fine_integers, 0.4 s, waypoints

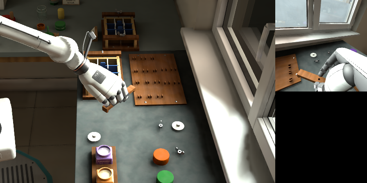R 588 -108 100, 38 26 -89, 58 -82 1, 7, tips 22 46 176, 22 85 178, 9 64 89, -15 60 80, -31 60 72. Base. Camera 273 -1226 1131, 25 72 -65, 96 -28 5
58815,-10781,10042,-27906,-8893,-6796,723,2171,4612,17637,2210,8498,17795,939,6433,8862,-1453,6025,8008,-3119,5950,7213,0,0,0

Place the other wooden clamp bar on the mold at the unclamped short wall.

57549,-5156,9926,-29895,-3323,-7209,0,2527,7030,16830,2675,6101,16936,930,6435,8853,-1476,6001,8043,-3060,5948,7190,17,3,0
